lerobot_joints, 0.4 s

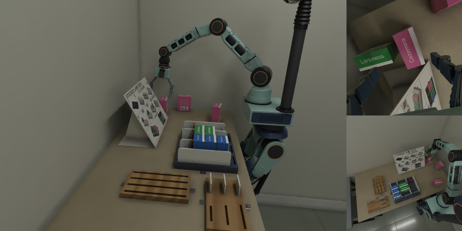R joints 18 41 5 80 -1 53 -100, 620 -147 120, 11 2 -99, -99 8 -11, 117. Torso joints 393. Base. Camera 365 1412 570, 10 -93 -35, -99 -11 2
{"j1.pos": 18.5, "j2.pos": 41.3, "j3.pos": 5.1, "j4.pos": 80.0, "j5.pos": -1.0, "j6.pos": 53.2, "j7.pos": -100.0, "grip.pos": 85, "t1.pos": 393.0, "forward.pos": 0.0, "left.pos": 0.0, "turn_left.pos": 0.0}

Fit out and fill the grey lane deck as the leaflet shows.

{"j1.pos": 17.3, "j2.pos": 55.5, "j3.pos": 5.3, "j4.pos": 53.3, "j5.pos": -2.4, "j6.pos": 64.5, "j7.pos": -101.1, "grip.pos": 85, "t1.pos": 393.0, "forward.pos": 0.0, "left.pos": 0.0, "turn_left.pos": 0.0}
